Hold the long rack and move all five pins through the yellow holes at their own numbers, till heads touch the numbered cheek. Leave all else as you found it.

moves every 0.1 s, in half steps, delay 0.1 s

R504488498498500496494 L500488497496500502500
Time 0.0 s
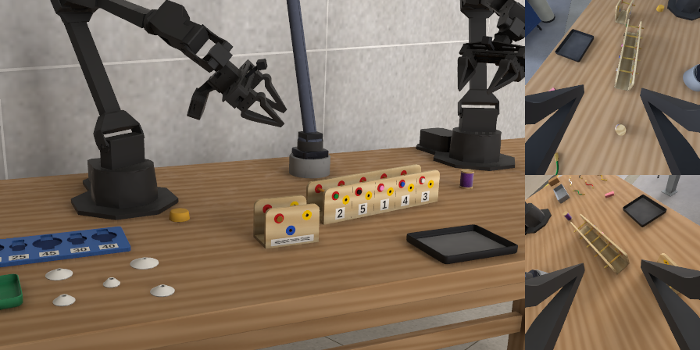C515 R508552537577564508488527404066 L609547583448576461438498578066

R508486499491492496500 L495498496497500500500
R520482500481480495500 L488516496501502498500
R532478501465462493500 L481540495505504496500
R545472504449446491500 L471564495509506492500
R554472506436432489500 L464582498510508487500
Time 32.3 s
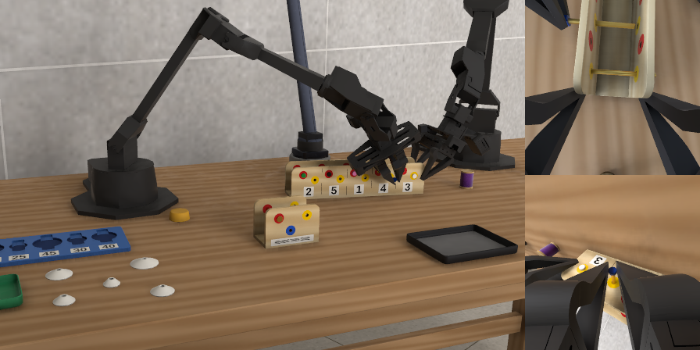C515 R570591575539577551414550490009 L586595594451587494482497598060

R506458515
R505458516
R504458521
R503458525
R503458530
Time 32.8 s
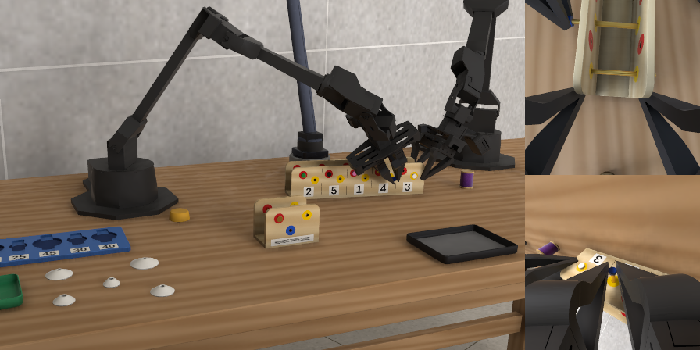C515 R570591576539577551414550490009 L586595594451587494482497598060

R501460536
R500460540502498494500
R501460536
R503460525
R504460521
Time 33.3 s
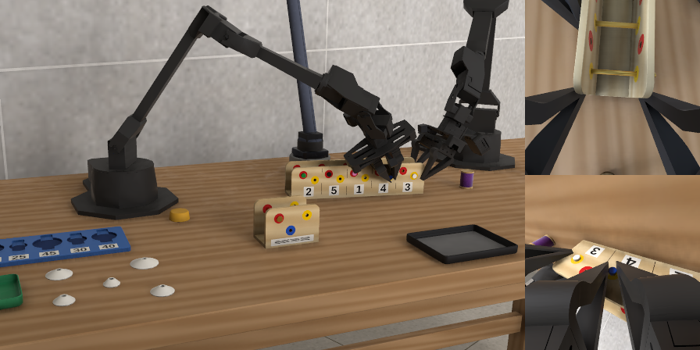C515 R569591580538577551414549490009 L586595594451587494482497598060

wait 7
R506460512500500493519
R509464502
R512468487
R513472470500502493500
R495464454
R472456444
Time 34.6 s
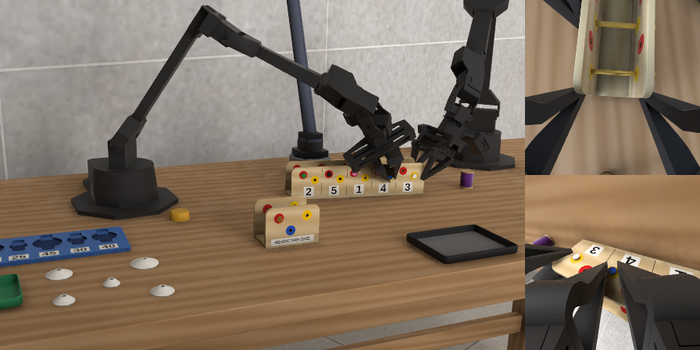C515 R569591580538577551414549490016 L586595594451587494482497598060

R446454446499504494500
R431448458499502494500
R430454470498502496500
R437460477
R449464491498500496500
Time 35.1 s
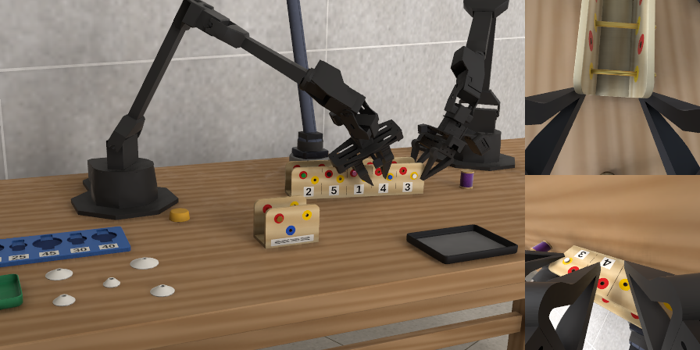C515 R559590571538578550413548491028 L586595594451587494482497598060

R462464507
R478464516
R488466519
R498466519500498493500
hold
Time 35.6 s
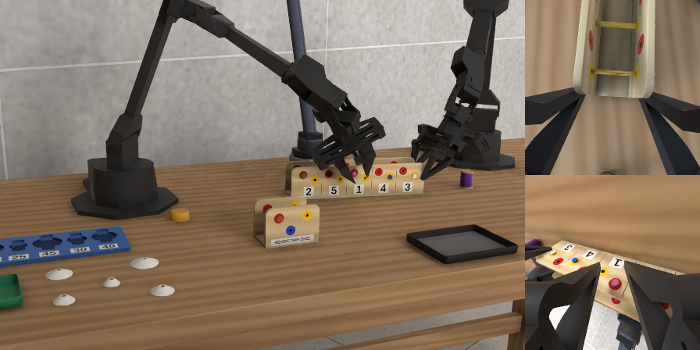C515 R550588571537579550412547491028 L586595594451587494482497598060

hold
R505470506
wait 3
R503470515
R502470524499500494500
R500470530
